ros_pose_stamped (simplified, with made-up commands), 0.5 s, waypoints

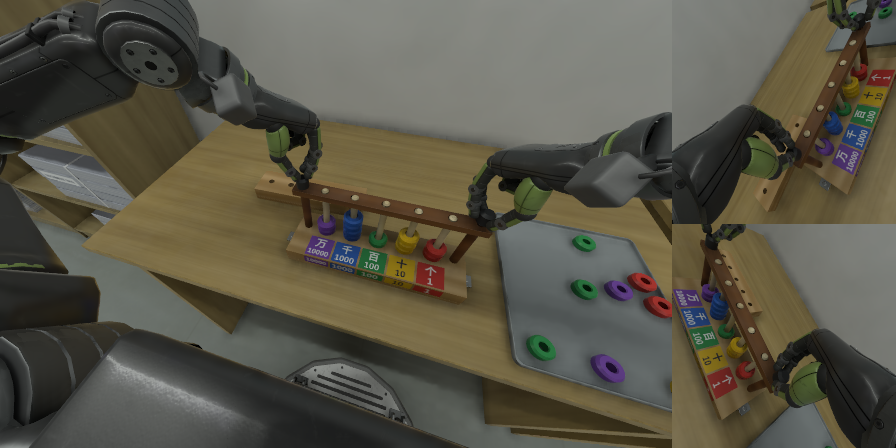R 371 -120 963, 4 1 -100, 82 58 4, 13, tips 14 31 124, 24 57 125, 6 61 125, -10 43 56, -22 42 51. L 372 166 974, 2 -2 -100, -82 57 -3, 4, tips 15 -38 124, 24 -55 125, 6 -58 125, -10 -40 66, -21 -39 59. Base. Camera 94 22 1224, 60 18 -78, 29 -96 0
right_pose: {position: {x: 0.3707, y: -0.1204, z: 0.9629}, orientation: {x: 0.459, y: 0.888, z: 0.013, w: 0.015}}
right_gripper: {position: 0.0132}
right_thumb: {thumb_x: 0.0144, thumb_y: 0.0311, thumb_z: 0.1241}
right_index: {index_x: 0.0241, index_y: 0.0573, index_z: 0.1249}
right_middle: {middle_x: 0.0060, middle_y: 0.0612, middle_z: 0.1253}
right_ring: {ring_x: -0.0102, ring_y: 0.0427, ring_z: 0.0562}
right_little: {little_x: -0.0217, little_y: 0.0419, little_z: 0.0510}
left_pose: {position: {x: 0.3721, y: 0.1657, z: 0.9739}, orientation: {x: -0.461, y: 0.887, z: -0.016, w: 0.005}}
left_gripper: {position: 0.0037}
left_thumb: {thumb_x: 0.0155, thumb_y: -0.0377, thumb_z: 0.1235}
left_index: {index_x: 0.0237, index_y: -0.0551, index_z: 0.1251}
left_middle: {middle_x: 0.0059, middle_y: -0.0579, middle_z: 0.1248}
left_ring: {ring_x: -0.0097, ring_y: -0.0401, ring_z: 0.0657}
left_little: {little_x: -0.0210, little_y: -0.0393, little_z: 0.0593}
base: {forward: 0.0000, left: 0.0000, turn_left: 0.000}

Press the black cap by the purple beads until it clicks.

right_pose: {position: {x: 0.3699, y: -0.1207, z: 0.9632}, orientation: {x: 0.459, y: 0.888, z: 0.013, w: 0.015}}
right_gripper: {position: 0.0000}
right_thumb: {thumb_x: 0.0151, thumb_y: 0.0442, thumb_z: 0.1201}
right_index: {index_x: 0.0229, index_y: 0.0520, index_z: 0.1230}
right_middle: {middle_x: 0.0058, middle_y: 0.0523, middle_z: 0.1215}
right_ring: {ring_x: -0.0106, ring_y: 0.0423, ring_z: 0.0558}
right_little: {little_x: -0.0211, little_y: 0.0417, little_z: 0.0512}
left_pose: {position: {x: 0.3714, y: 0.1660, z: 0.9589}, orientation: {x: -0.461, y: 0.887, z: -0.017, w: 0.004}}
left_gripper: {position: 0.0000}
left_thumb: {thumb_x: 0.0155, thumb_y: -0.0431, thumb_z: 0.1223}
left_index: {index_x: 0.0226, index_y: -0.0534, index_z: 0.1246}
left_middle: {middle_x: 0.0062, middle_y: -0.0547, middle_z: 0.1241}
left_ring: {ring_x: -0.0097, ring_y: -0.0406, ring_z: 0.0609}
left_little: {little_x: -0.0210, little_y: -0.0393, little_z: 0.0560}
